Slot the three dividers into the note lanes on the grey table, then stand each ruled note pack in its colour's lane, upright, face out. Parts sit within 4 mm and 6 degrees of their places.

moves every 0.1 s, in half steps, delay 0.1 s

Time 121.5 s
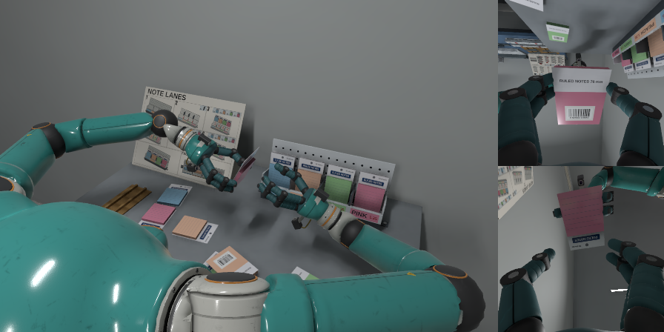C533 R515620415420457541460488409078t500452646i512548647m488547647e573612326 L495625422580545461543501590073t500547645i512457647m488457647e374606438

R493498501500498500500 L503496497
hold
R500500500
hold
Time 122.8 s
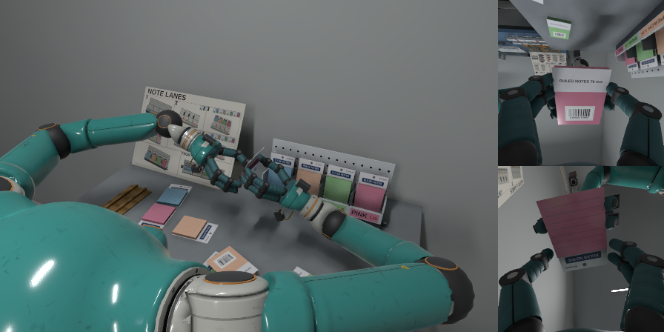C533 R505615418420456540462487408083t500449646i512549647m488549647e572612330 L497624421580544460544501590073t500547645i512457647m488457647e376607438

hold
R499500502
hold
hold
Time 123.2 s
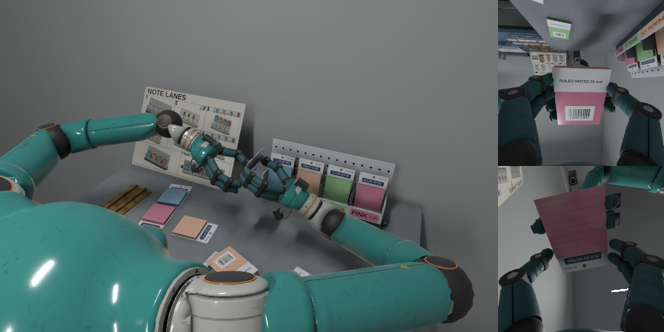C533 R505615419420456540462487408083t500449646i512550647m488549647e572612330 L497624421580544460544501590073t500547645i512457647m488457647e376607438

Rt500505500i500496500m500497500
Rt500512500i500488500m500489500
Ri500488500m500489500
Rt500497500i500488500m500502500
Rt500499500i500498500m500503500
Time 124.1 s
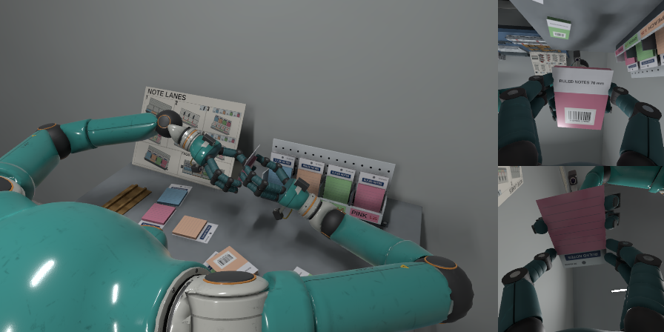C533 R505615419420456540462487408070t500455646i512543647m488542646e572612330 L497624421580544460544501590071t500545645i512457647m488457646e376607438

hold
Rm500491500
Rt500509499i500491499m500493499
Rt500503500i500497500m500498500
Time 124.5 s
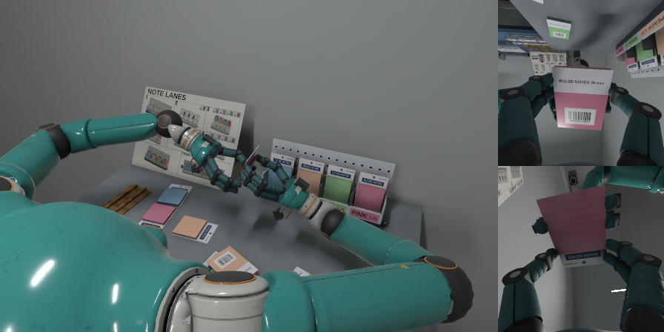C533 R505615419420456540462487408069t500456646i512543647m488542647e572612330 L497624421580544460544501590071t500545645i512457647m488457646e376607438

Rt500496500i500504500m500504500 L500500500t500488499i500511499m500509499
Rt500491500i500507500m500507500 Lt500490499i500512499m500510499
Rt500492500i500507500m500507500 Li500513499
Rt500492500i500507500m500509500
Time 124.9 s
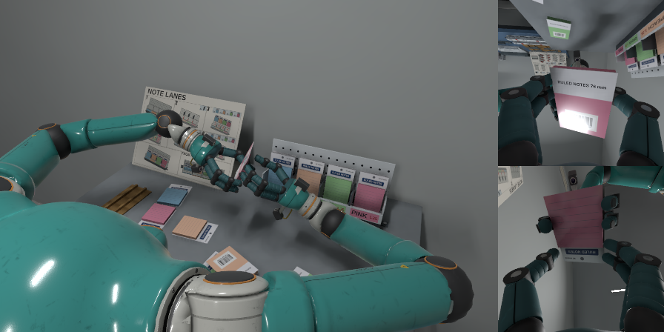C533 R505615419420456540462487408070t500456645i512543646m488542646e572612330 L497624421580544460544501590063t500540645i512459646m488460646e376607438

Rm500507500 Li500512499
Ri500504500
hold
hold
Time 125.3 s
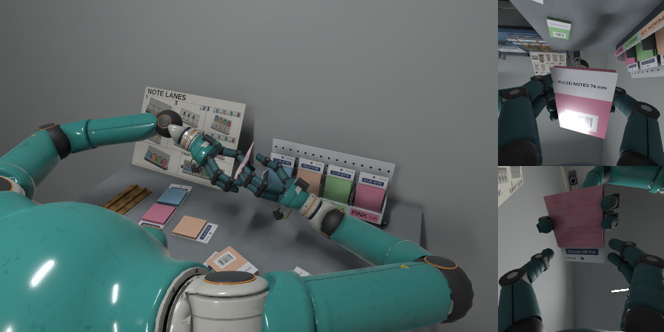C533 R505615419420456540462487408083t500449645i512550647m488550646e572612330 L497624421580544460544501590063t500540645i512459647m488461646e376607438

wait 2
R500502504503488499500
R500502509505474498500
R502502512506470496500e480484561
R500502511507472494500e479476563
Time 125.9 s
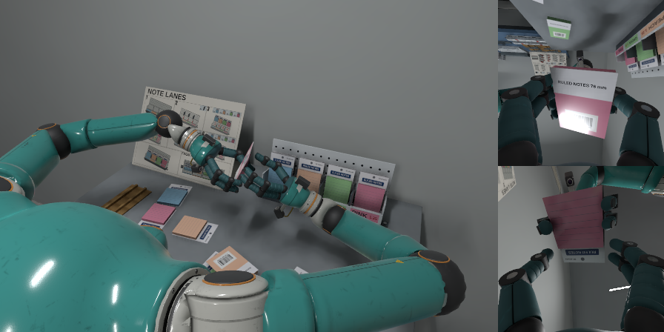C533 R505615419416455531471489405084t500449645i512550647m488550646e571612335 L497624421580544460544501590063t500540645i512459647m488461646e376607438

R492498508504478495500e481482549
R484496506503486499500e486490533
R485492504503492499500e490488522
R490496502501496498500e494490515
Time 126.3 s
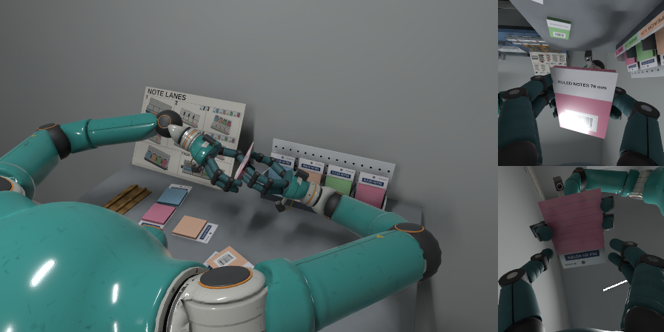C533 R503614421411457515487493401084t500449645i512550647m488550646e567608346 L497624421580544460544501590063t500540645i512459647m488461646e376607438

Re497492507
hold
hold
hold
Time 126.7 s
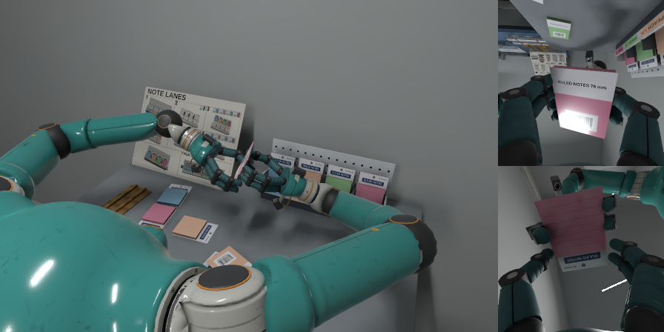C533 R502614421410457513488494401084t500449645i512550647m488550646e566607347 L497624421580544460544501590063t500540645i512459647m488461646e376607438

Rt500506500i500496500m500495500
Rt500514500i500488500m500487500
Ri500488500
Rt500497500i500488500m500493500
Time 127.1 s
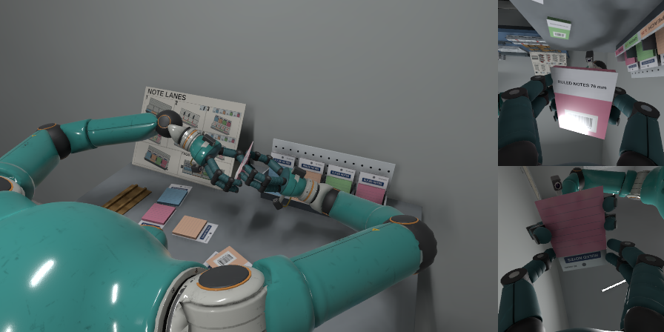C533 R502614421410457513488494401071t500455646i512544647m488543646e566607347 L497624421580544460544501590063t500540645i512459647m488460646e376607438

Rt500498500i500498500m500501500
Rt500504500i500496500m500498500
R499500502500500500500t500512499i500495499m500497500
Ri500494499m500495500
Rt500513499i500490499m500492500
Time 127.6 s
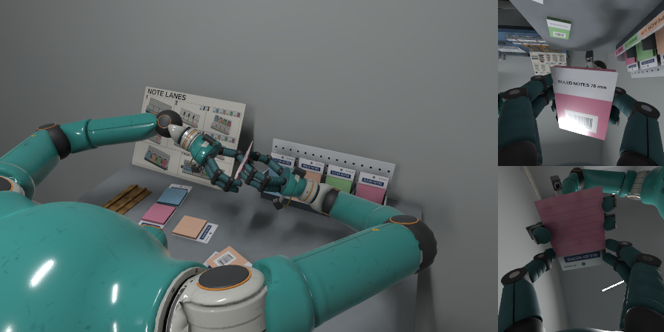C533 R502614421411457513488494401070t500455646i512543647m488541647e566607348 L497624421580544460544501590063t500540645i512459647m488461646e376607438

Ri500489499m500490499
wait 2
Lt500496500i500506500m500505500
Lt500501500i500500501m500501500
Lt500502500i500499500m500499500
Lt500502500i500498500m500497500
Lt500503500i500497499m500496500
Lt500508500i500492499m500492500
Lt500510501i500491500m500491500
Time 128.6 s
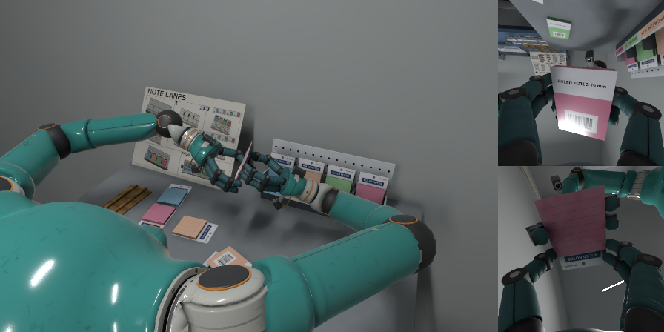C533 R502614421410457513488494401069t500456646i512543647m488541647e566607348 L497624421580544460544501590069t500543645i512457647m488458647e376607438

Lt500507501i500494500
hold
Lm500499500
R503502497 L497498501
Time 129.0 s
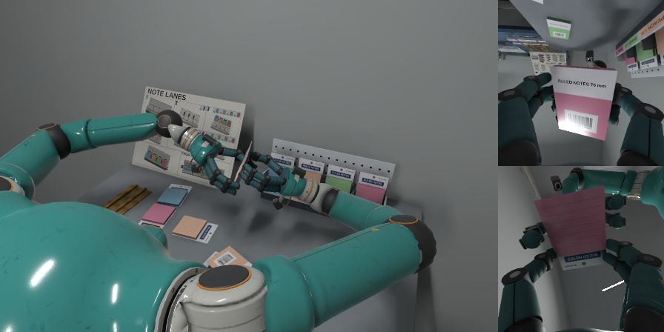C533 R502614421410457513488494401069t500456646i512543647m488541647e566607348 L497624421580544460544501590086t500552646i512449647m488449647e376607438

R509504495499502502500 L491496505
R526510491498512506500e512494483 L479490513496496505500
R549516488497524512500e520498463 L465482526489492515500
R570520489498542525500 L466490518481482529500
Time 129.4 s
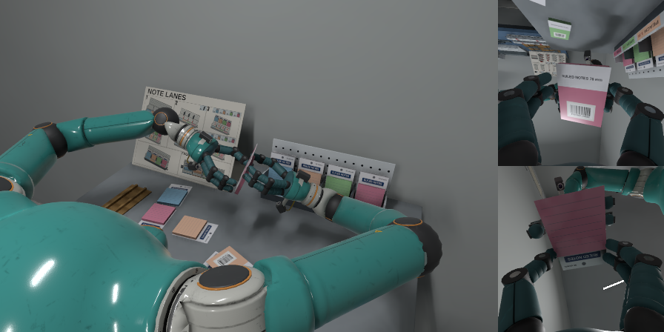C533 R506615420413455519482492402069t500456646i512543647m488541647e567606346 L493623423580546460542505590086t500552646i512449647m488449647e374606438

R586520493497564542500 L483518493470468544500
R592516498494578550500 L500536470467460551500
R593514506489582545500 L507536464468458549500e532430503
R596512511482584536500 L507532464470454544500
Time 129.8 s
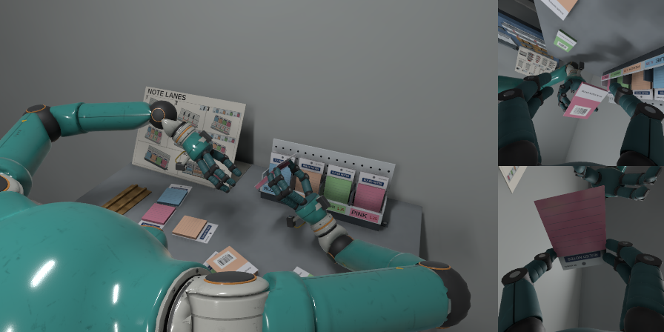C533 R526619420449435557442477422069t500456646i512543647m488541647e572614330 L490627421571563468513533593086t500552646i512449647m488449647e373594438

R601510513472582525500 L507530464474452541500
R608512516460578511500 L508530462474450541500
R613510521450572496500 L510528463474448539500
R615512526442562484500 L509528465475446537500
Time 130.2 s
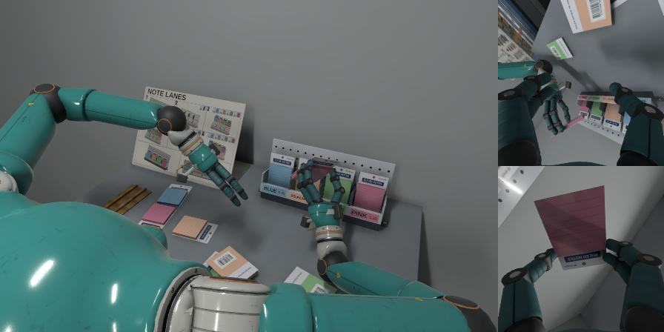C533 R549622424501449586414456475069t500456646i512543647m488541647e574617315 L491634414559578478467547582086t500552646i512449647m488449647e382581438

R616514529436554477500e512424481 L509530465476440535500e566456489
R612516533437544475500e508426501 L510530463479436534500e571458487
R608520538439534476500e504438515 L509532460478434536500e575466482
R594528541450526485500 L508534457479428534500
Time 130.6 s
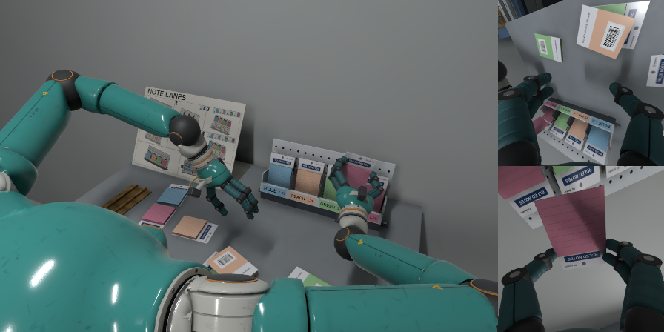C533 R575627431530489595407474527069t500456646i512543647m488541647e576602311 L493641406544589489424544548086t500552646i512449647m488449647e396572436

R568528540468518493500 L509534458481424533500
R537532531482510497500 L507538459483420534500
R515518520492506499500 L507538459485416535500e588486464
R505506509 L505540459490414533500e588488458
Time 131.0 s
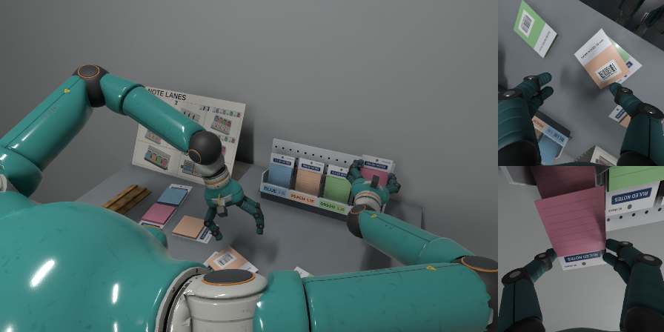C533 R587633438540507591410487541069t500456646i512543647m488541647e576599318 L494649398524597497403523491086t500552646i512449647m488449647e414568431

R502502501 L505544459493416532500e582500457
L502544464495428526500
R500500500 L500544474499450517500
L500538485500472509500
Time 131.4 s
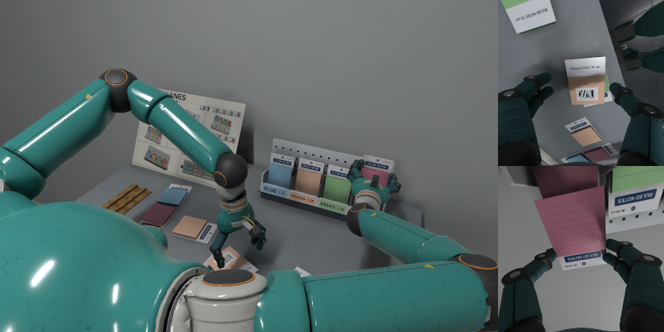C533 R588633439541508591410487542069t500456646i512543647m488541647e576599319 L494659390503600501421503439086t500552646i512449647m488449647e432567422

L501522492500488504500
L501510498499496502500
hold
hold
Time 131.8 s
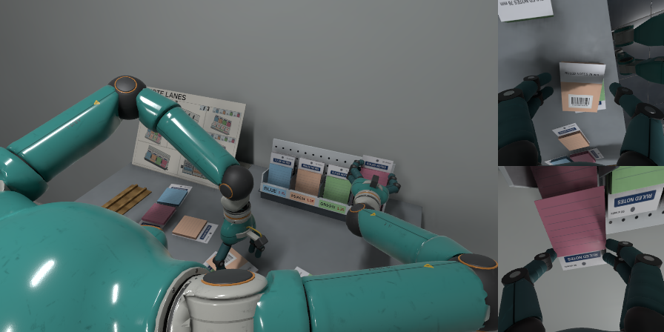C533 R588634439541508591410487542069t500456646i512543647m488541647e576599319 L494663388499600501427500432086t500552646i512449647m488449647e436570420

hold
L500500500
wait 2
R501516503 L497512501
R502534505503500499500 L497524501
R503552508 L497528501
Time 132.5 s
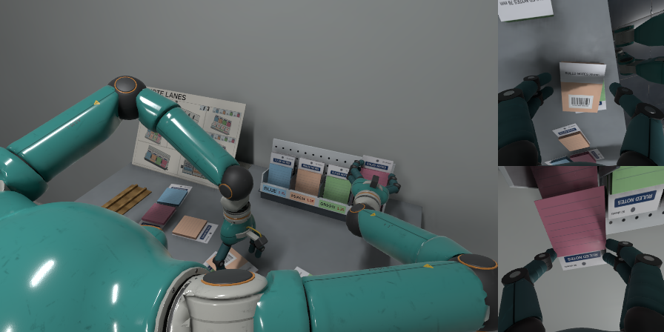C533 R588635439541507591410487542069t500456646i512543647m488541647e576600319 L494664388499600501427500432086t500552646i512449647m488449647e436571420

R502560505 L499526502
R501552503e494528515 L499522502
R502542501 L500518500
R500526500 L500512500
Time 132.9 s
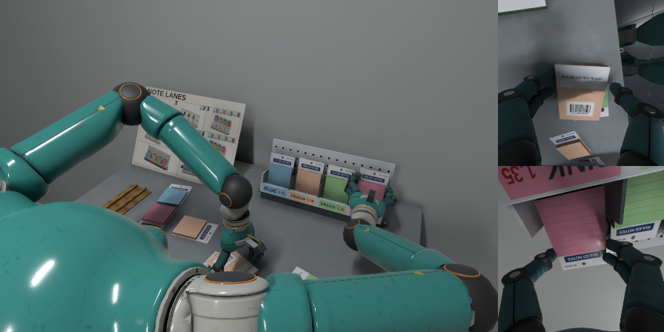C533 R588646440541506591410487542069t500456646i512543647m488541647e575608322 L494670388499600501427500432086t500552646i512449647m488449647e437575421

R498518499 L500508500
R500506500 L500502500
hold
hold
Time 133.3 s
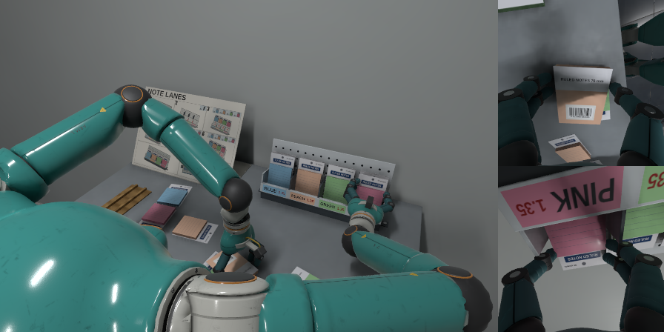C533 R588650440541506591410487542069t500456646i512543647m488541647e574610323 L494671389499600501427500432086t500552646i512449647m488449647e438576421

hold
Rt500509499i500492499m500493499 Lt500495500i500504500m500504500
Rt500503500i500497500m500498500 Lt500487500i500512500m500512500
Rt500499500i500501500m500501500 Lt500488500i500512500m500512500
Rt500498500i500502500m500502500 Lt500501500i500506500m500501500
Rt500497500i500503500m500504500 Lt500501500i500501500m500501500
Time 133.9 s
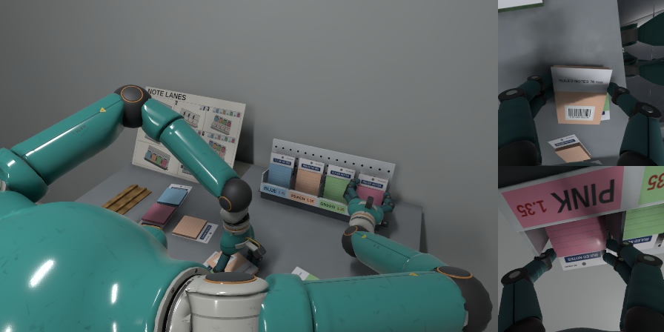C533 R588651440541506591410487542072t500454646i512544647m488542647e574610323 L493672388499600501427500432073t500546646i512456647m488456647e438576421

Rt500496500i500504500m500505500 Lt500495500i500503500m500503500
Rt500495500i500505500m500507500 Lt500489500i500505500m500507500
Rt500497500
Lt500488499i500509499m500510499
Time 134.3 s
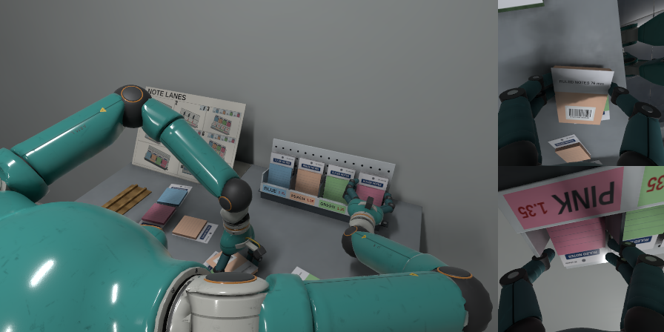C533 R588651440541506591410487542081t500450646i512548647m488548647e574610323 L494671388499600501427500432073t500546646i512456647m488456647e438576421

Li500510499
hold
hold
R498498495 L500494500
R493494486499498502500 L500484500499504497500
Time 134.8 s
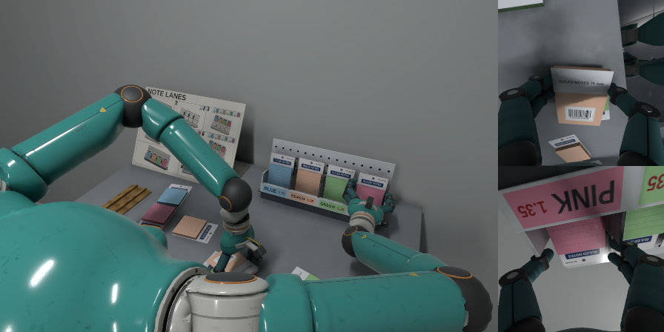C533 R588650440541506591410487542083t500449646i512550647m488550647e574610323 L494671388499600501427500432071t500545646i512457647m488457647e438576421

R485484465495490507500 L500464500497510486500e474470510
R471474446491482511500 L499446502494516473500
R455462439483470523500 L500438511485526454500
R440458443474458535500 L504438521476534435500
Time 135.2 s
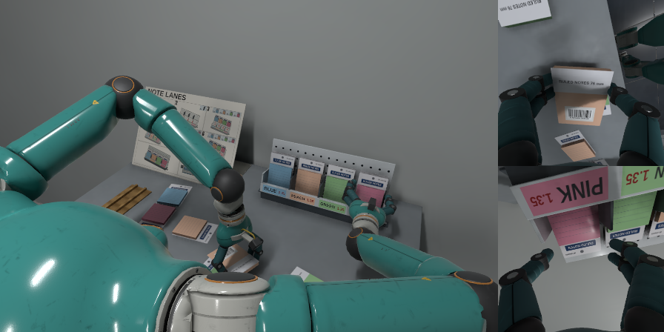C533 R585647433535511593408484536083t500449646i512550647m488550647e576604315 L494664389510600499423507437071t500545646i512457646m488457647e431570423

R430456455472454540500 L508442532478534421500
R430458465473458543500 L512448538484530417500
R438464473481462544500 L518452538496528420500
R444468478487466545500 L520456539506526422500
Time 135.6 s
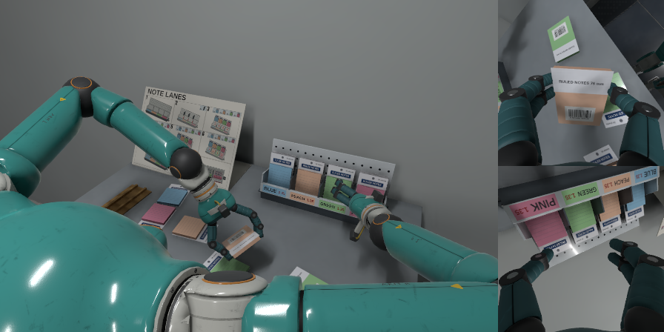C533 R568637422494536593410458511083t500449646i512550647m488550647e575587298 L498650395562574474425548455071t500545646i512457646m488457647e394582439

R445472481489466545500 L521460537521528431500
R438466486489462550500 L521462537539532441500
R430466490489454556500 L523462538550534445500
R424466489490448563500 L525460539554534447500
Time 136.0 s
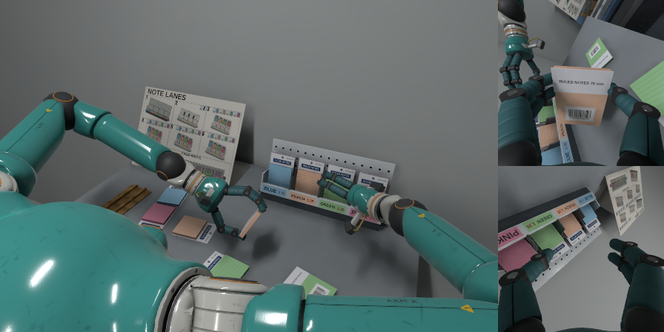C533 R556632418462536585426433496083t500449646i512550647m488550647e576591296 L502642402583545468447582479071t500545646i512457646m488457647e388585439

R420468494491446566500 L525460539548532440500
R419470500494446565500 L525458539539528434500
R425478507497454553500 L520460535532522442500
R439486511501466538500 L516462529525514458500
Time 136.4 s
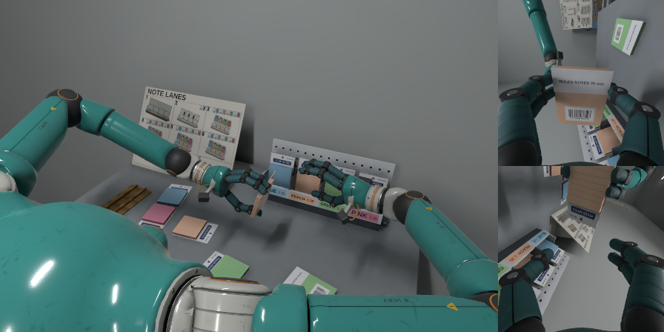C533 R538624416421512560472406481083t500449646i512550647m488550647e576604308 L508632410589518459490597521071t500545646i512457646m488457647e390586439

R459492509502480520500 L512470518516506474500
R480500506500490509500 L507484509507502488500
R492500503 L503492503502500496500
hold
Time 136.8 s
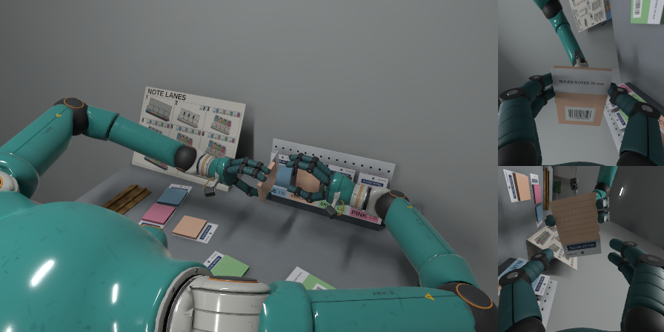C533 R528621418411495545494403477083t500449646i512550647m488550647e575612318 L511626414588505454513593534071t500545646i512457646m488457647e391590440

hold
hold
hold
R486500507501504503500
R472498514502506505500
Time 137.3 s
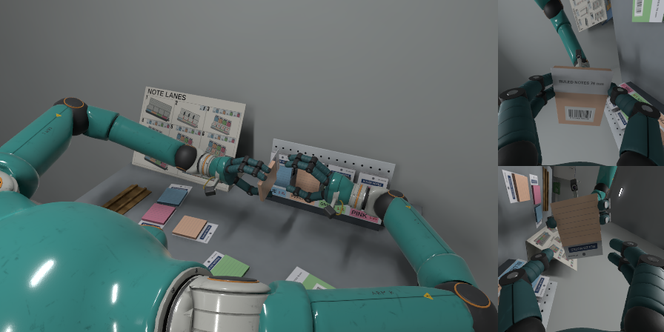C533 R528621418411496545493403477083t500449646i512550647m488550647e575612318 L511625415589505454513593534071t500545646i512457646m488457647e391590440

R465498515502506505500
R468498514500504504500
R476500511
R483500508
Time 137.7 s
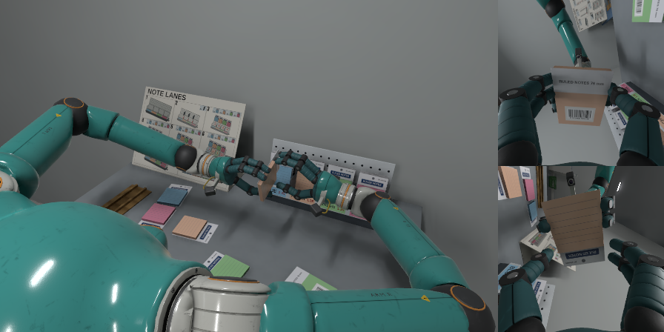C533 R521621421413492548496403477083t500449646i512550647m488550647e574615319 L511625415589505454513593533071t500545646i512457646m488457647e391590440

R491500505
R497500503
hold
hold
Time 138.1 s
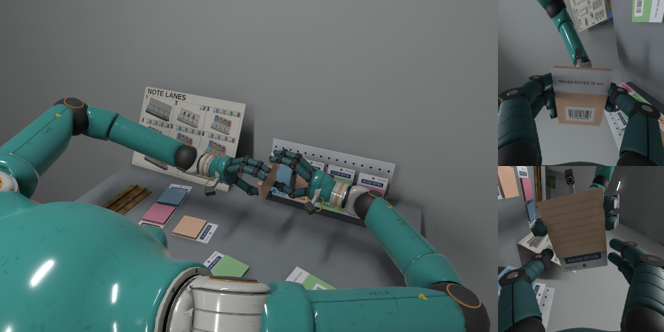C533 R519621422413492548496403477083t500449646i512550647m488550647e574615320 L511625415589505454513593534071t500545646i512457646m488457647e391590440

Rt500506500i500496500m500496500
Rt500514500i500488500m500488500
Ri500488500m500488500
Rt500498500i500488500m500501500
Rt500498500i500498500m500501500
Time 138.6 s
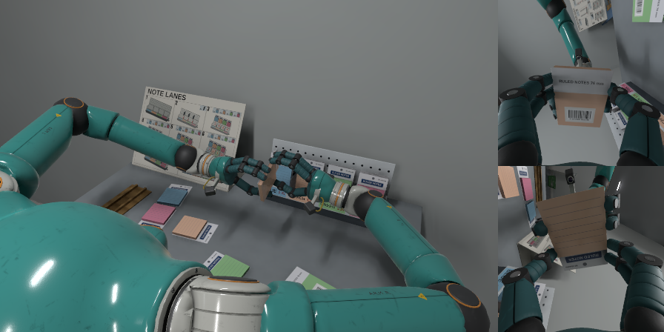C533 R519621422413492548496403477070t500456646i512544647m488542647e574615320 L511625415589504454513593534071t500545646i512457646m488457646e391590440

Rt500504500i500496500m500499500
Rt500511499i500495499m500492499
hold
Rt500512499i500490499m500492500
Ri500489499m500491500
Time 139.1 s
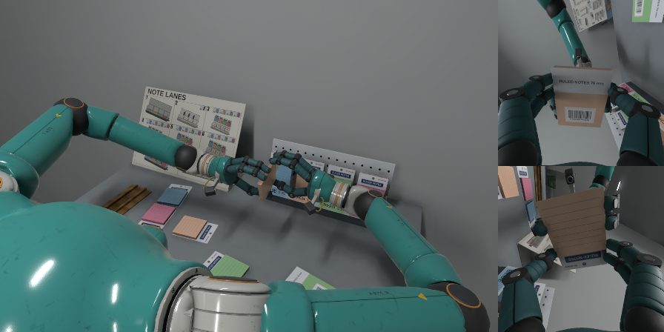C533 R519621422413492549497403477070t500456646i512543647m488542646e574615320 L511625415589504454513593533071t500545646i512457646m488457646e391590440

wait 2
Lt500494500i500504500m500505500
Lt500501500i500500501m500500501
Lt500502500i500498500m500498500
Lt500503500i500498500m500497500
Lt500503500i500497500m500496500
Lt500503500i500497500m500497500
Lt500501500i500497500m500497500
hold
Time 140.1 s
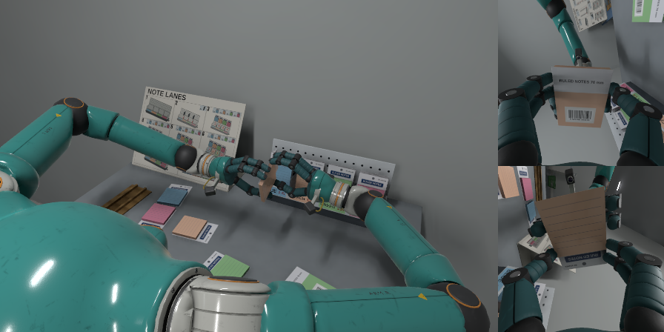C533 R519621422413492548496403477069t500456646i512543647m488542647e574615320 L511625415589505454513593533081t500550646i512452647m488452647e391590440

R503498499 L497500501
R508498497503502499500 L492500503500498500500
R522500494504508495500 L475500513499494502500
R539504495508520491500e508486466 L451502529498488506500
R549502508516536483500 L428506545496476509500
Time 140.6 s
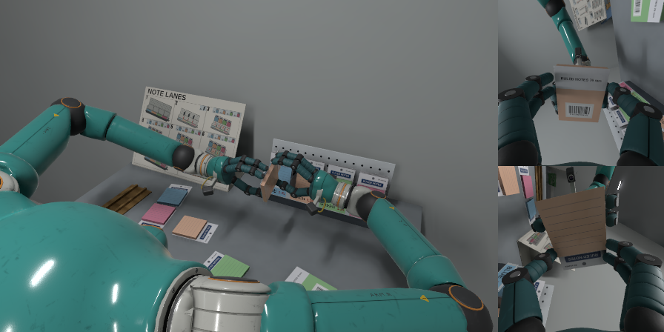C533 R521621422414492551494403475069t500456646i512543647m488542647e574615319 L508626416590505456511594533081t500550646i512452647m488451647e388590440

R544502530522552470500 L415516559494460515500
R535504546523560462500 L412522567494452519500
R529506549519560460500 L420526564497456523500
R526508551516558459500 L432526556504462530500
